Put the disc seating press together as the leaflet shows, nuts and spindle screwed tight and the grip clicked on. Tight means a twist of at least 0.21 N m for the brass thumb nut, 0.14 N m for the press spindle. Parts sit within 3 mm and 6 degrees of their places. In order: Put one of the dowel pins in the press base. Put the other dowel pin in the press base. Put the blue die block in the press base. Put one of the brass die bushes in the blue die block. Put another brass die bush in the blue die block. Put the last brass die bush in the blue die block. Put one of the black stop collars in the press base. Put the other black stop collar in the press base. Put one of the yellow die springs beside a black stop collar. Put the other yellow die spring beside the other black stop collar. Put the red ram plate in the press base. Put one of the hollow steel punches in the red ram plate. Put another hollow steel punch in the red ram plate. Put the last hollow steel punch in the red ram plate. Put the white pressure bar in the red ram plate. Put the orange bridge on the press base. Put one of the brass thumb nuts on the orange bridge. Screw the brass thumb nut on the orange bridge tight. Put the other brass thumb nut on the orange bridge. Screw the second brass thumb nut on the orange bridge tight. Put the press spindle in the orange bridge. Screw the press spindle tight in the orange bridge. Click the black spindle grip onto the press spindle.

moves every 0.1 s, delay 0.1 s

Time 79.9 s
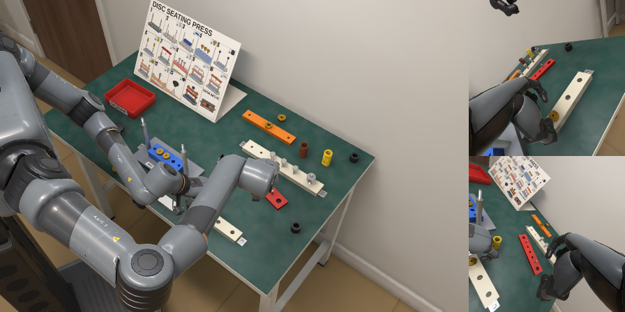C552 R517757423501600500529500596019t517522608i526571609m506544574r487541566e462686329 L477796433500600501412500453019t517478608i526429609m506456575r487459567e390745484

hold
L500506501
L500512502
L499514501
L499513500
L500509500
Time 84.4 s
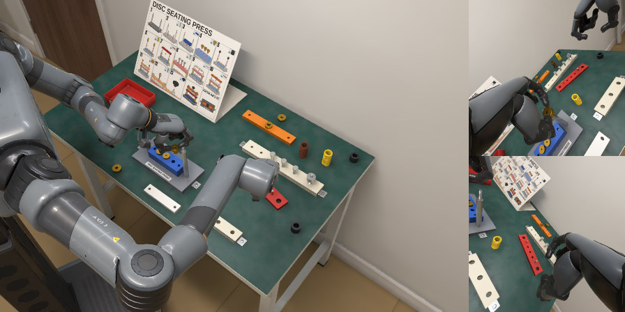C552 R517757423500600500529500596019t517522608i526571609m506544574r487541566e462686329 L456755459500600500416500446009t517472608i525439609m506455564r486457557e378745502

L485521536501493501500
L491534529501493500500e468499514
L496542520500493500500t501495498i500506497e474500508
L499545513500493500500t501497498i500504498e481502502
L500542507500494500500m500500501r500501501
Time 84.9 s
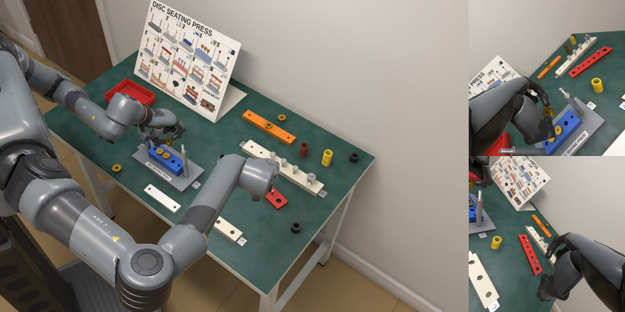C552 R517757423501600500529500596019t517522608i526571609m506544574r487541566e462686329 L450771474500600500423500436009t517472608i525439609m506455564r486457557e361746510

L500536503500496500500
L500529502t501496498i500505497
L499523501500499500500i500506497m500500499r500500499
L499516500i500505497
L500510499t501498499i500504498m500501500
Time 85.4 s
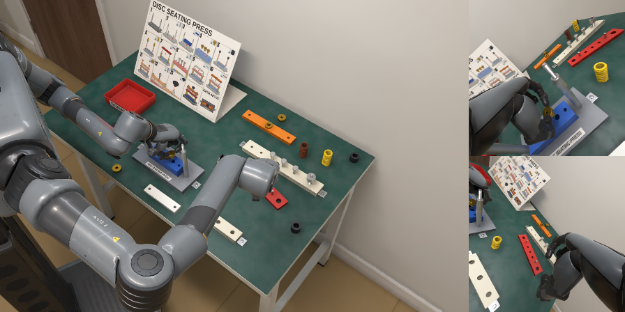C552 R517757423501600500529500596019t517522608i526571609m506544574r487541566e462686329 L450788476499600500427500432009t517472608i525438609m506455564r486458557e355748508

L500505500m500501502r500500501
L500502500r500500502
L500501500t500498499m500500502
hold
hold
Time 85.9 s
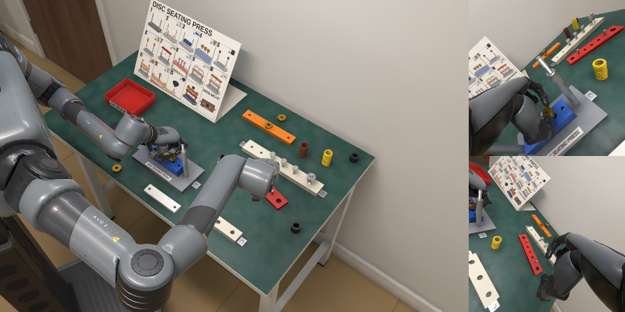C552 R517757423501600500529500596019t517522608i526571609m506544574r487541566e462686329 L450790476499600500427500432009t518472608i525438609m506456566r487458558e355748507

hold
L500500499504500502500
L501502499507500505500e515500497
L501503499505500504500
L501503500
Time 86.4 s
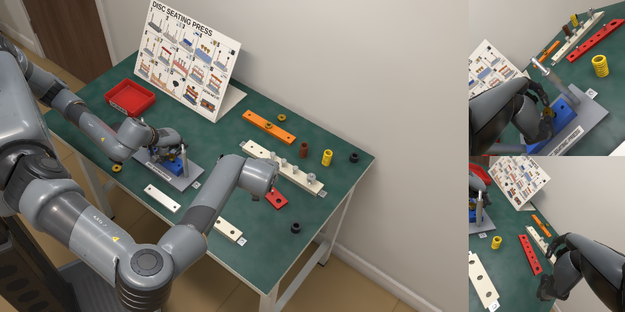C552 R517757423501600500529500596019t517522608i526571609m506544574r487541566e462686329 L450791476495600507427501432009t517472608i525438609m506456566r487458559e359748507

L500504500
L500504500
L499504500
hold
L500501500
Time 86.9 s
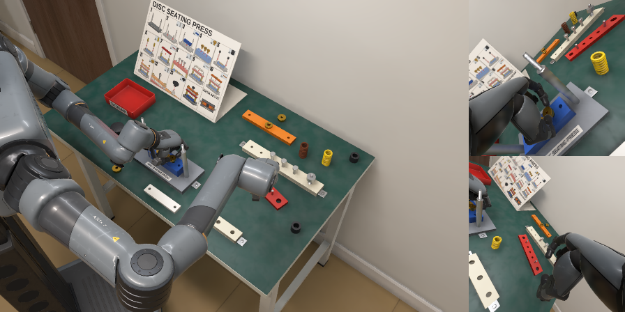C552 R517757423501600500529500596019t517522608i526571609m506544574r487541566e462686329 L450793476495600507427501432009t517472608i525438609m506456566r487458559e359748506

hold
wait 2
L500503500
L500505500500499501500
L500505500
hold
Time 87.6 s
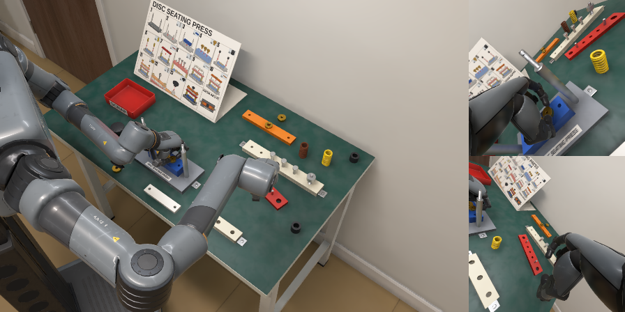C552 R517757423501600500529500596019t517522608i526571609m506544574r487541566e462686329 L450794476494600507428500431009t517472608i525438609m506456566r487458559e359748506

L500502500
L500502500
hold
hold
hold
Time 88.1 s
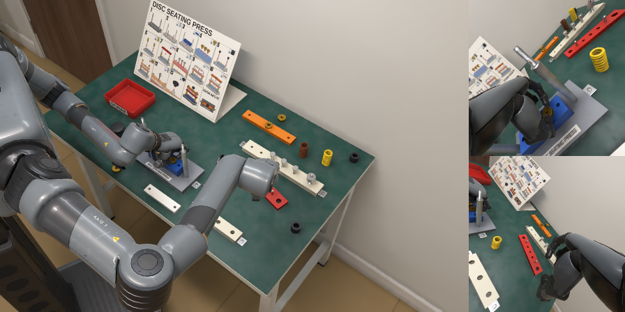C552 R517757423501600500529500596019t517522608i526571609m506544574r487541566e462686329 L450795476494600507428500431009t517472608i525438609m506456566r487458559e359748506

Lt500499499i500502499
Lt499500500i500501500
Lt500501500i500499500
Lt500502500i500498500
Lt500503500i500496500
Lt500507501i501492500m500501504r500501504
Lt500504500m500500506r500502506
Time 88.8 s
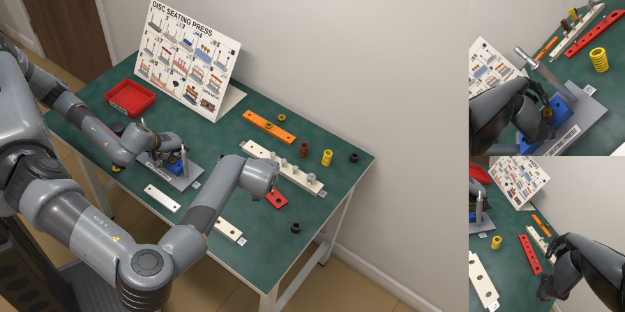C552 R517757423501600500529500596019t517522608i526571609m506544574r487541566e462686329 L450795476494600507428500431013t517475608i526435609m506456567r487458559e359748506

Lm500500506r500502506
Lm500500504r500501504
hold
Lm500500502
Lr500500501
hold
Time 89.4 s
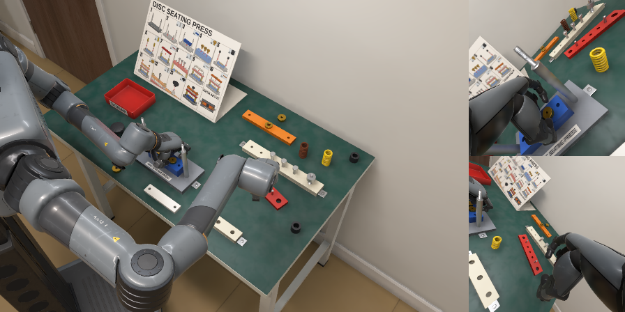C552 R517757423501600500529500596019t517522608i526571609m506544574r487541566e462686329 L450795476494600507428500431019t517478608i526430609m506456575r487460567e359748506

hold
Rt500499501i500501502m500500501
Rt500494508i500508510m500501512
Rt500482515i502521515m500514534
Rt500471513i502527511m500544546
Rt500474505i502521503m500557534
Ri501510500m500542514
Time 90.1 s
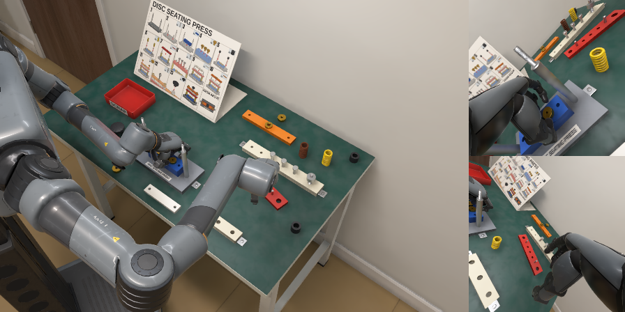C552 R517757423501600500529500596081t517494624i528600625m506583624r487541566e462686329 L450795476494600507428500431019t517478608i526430609m506456575r487460567e359748506

Rt500493498i501506499m500524501
Rm500510499
hold
hold
Rm500501500
hold
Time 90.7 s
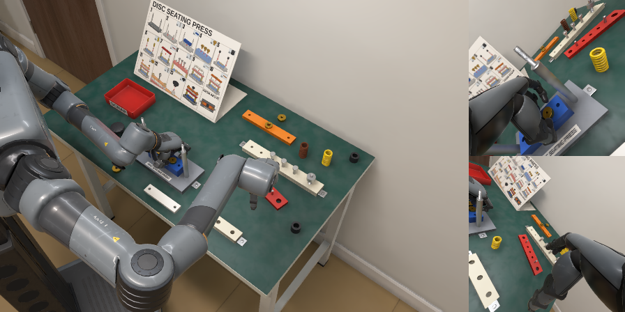C552 R517757423501600500529500596096t517487622i529605624m506607625r487541566e462686329 L450795476494600507428500431019t517478608i526430609m506456575r487460567e359748506

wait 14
R503494499500501501500t500510502i500497501m500497500 L500493500
R507490499500503502500t500516502i499491501m500491500 L499485501
R513496498501506503500t500517501i499488500m500488500 L498478507
R518507497502509504500t500513500i499489499m500488500 L497473514499500500500e497493512
R521517496502512505500t500512500i499490500m500488500 L495472525e491490519
R521523496503514506500t500511500i499488500m500488500 L493473535499500499500e483487522
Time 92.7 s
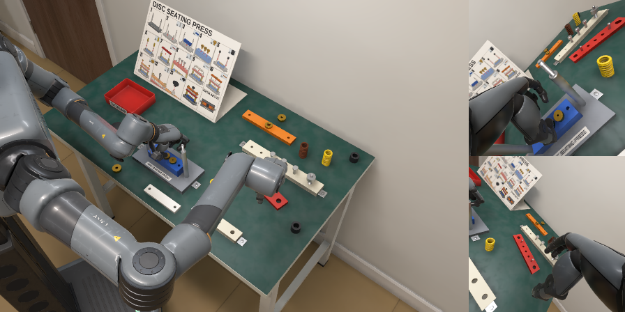C552 R524757422495600502539500592068t517507623i528591624m506593624r487541566e464688331 L449784480494600506428500431019t517478608i526430609m506456575r487460567e357746511

R519526496503515506500t500509500i499487500m500488500 L491475541499500499500e477485523
R518525496504515505500i499490500m500488500 L490476544499500498500e475483523
R516525496504515505500t500504500i500501500m500499500 L490478545499500498500e474481522
R516525496505515505500t500499500i500499500m500499500 L490481545499500499500
R516526496505515505500m500499500 L490484546498500499500
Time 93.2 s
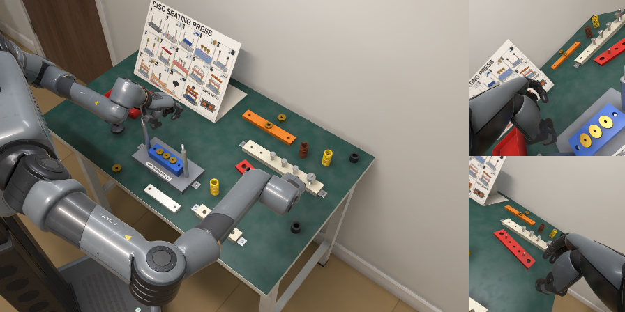C552 R533771420485598512563500578044t517518623i526579625m506579625r487541566e466696336 L444771503497600503427500431019t517478608i526430609m506456575r487460567e343736522

R516527496505515505500t500502500i500495500m500495500r500500499 L491487545
R516526496505515504500t500501500i500498500m500498500r500500501 L491492541499500499500
R516526496505514504500t500502500i500499500m500499500 L492498536
R515525496505513503500t500500501m500499500 L494506528500500499500e484488505
R513523496505511502500t500499500 L496511520500500499500e488492503
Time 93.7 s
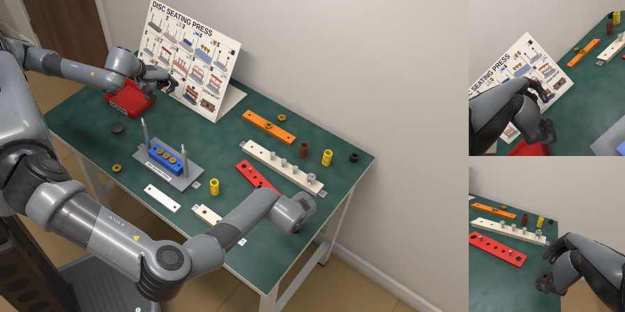C552 R541784419481595524580501560041t517519624i526575625m506576625r487541567e466704340 L439767523498600501427499431019t517478608i526430609m506456575r487460567e333728526

R511521497504508501500t500499500 L498511511
R509518498502506501500t500500499 L499509504
R505513499501504500500e502505508 L500506501
R502509500 L499503500
R500504500 L499501500
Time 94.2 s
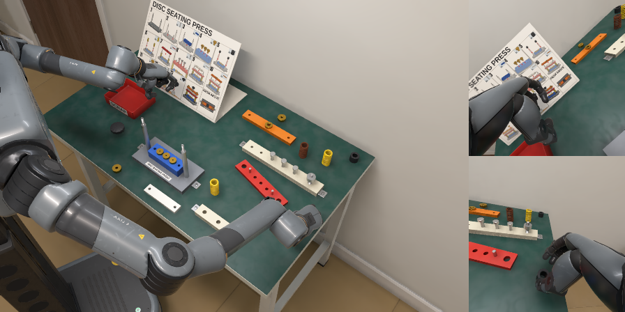C552 R546795418482593533588500548041t517518623i526575625m506575625r487541567e467711346 L438772529499600501427500431019t517478608i526430609m506456575r487460567e330727527

R500502500
hold
R500500500
hold
hold
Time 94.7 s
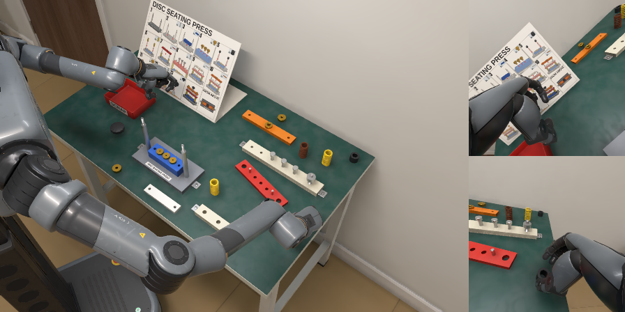C552 R546796418483593533588500547041t517518623i526575625m506575625r487541567e467711346 L437772529499600501427500431019t517478608i526430609m506456575r487460567e330727526

R500506499
R500512499
R500514499
R500512500
R500508500
R500504500
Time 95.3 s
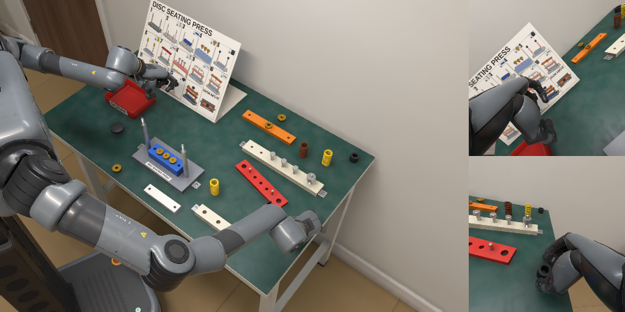C552 R546802418483593533588500548041t517518623i526575625m506575625r487541567e466715349 L437772529499600501427500431019t517478608i526430609m506456575r487460567e330727526

R500502499
R500502500
hold
hold
hold
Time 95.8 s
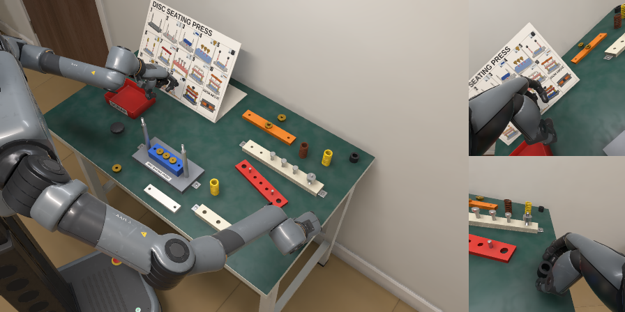C552 R547803418483593533588500547041t517518623i526575625m506575625r487541567e466716350 L437772529499600501427500431019t517478608i526430609m506456575r487460567e330727526

Rt500502500i500497500m500497500
Rt500504500i500495500m500495500
Rm500495500
Rt500503500i500495500m500495500
Rt500503500i500495500m500495500
Rt500503500i500495500m500495500
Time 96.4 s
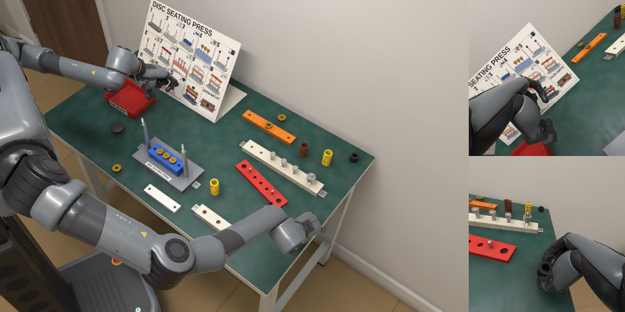C552 R546803418483593533588500547030t517522623i526569625m506568625r487541567e466716350 L437772529499600501427500431019t517478608i526430609m506456575r487460567e330727526

Rt500503500i500495500m500495500
Rt500503500i500495500m500495500
Rt500502500i500499500m500499500r500500499
Rt501507499i500498499m500498499r500500498
Rt501513497i500495498m500496497r500500497
Rt501513497m500495497r500500497
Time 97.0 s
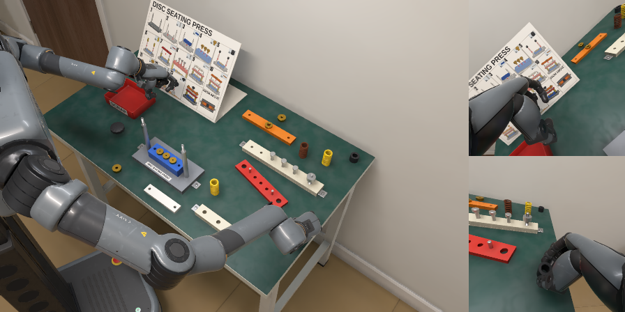C552 R546803418483593533588500547024t517524623i525565625m506564625r487541566e466716350 L437772529499600501427500431019t517478608i526430609m506456575r487460567e330727526

Rt501513497i499493498m500493498r500500497
Rr500500497
Rr500500497
Rr500500497
hold
